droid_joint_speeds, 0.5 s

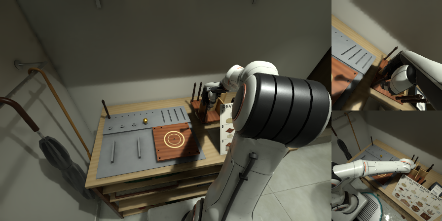R joints 31 11 105 22 41 -64, 615 -236 1017, 0 0 -100, 100 0 0, 20, tips 21 45 177, 33 87 178, 8 87 178, -14 58 91, -31 56 82. Torso joints 495. Base. Camera 23 139 1568, 72 -14 -67, -19 -98 0

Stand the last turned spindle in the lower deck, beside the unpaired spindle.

[0.00, -0.06, -0.09, -0.14, 0.15, 0.08, 0.79, 0.000, -0.007, 0.000, 0.000, 0.007, 0.000, 0.000, 0.007, 0.000, 0.000, -0.002, 0.005, 0.000, -0.002, 0.005, 0.000, 0.000, 0.000, 0.000]
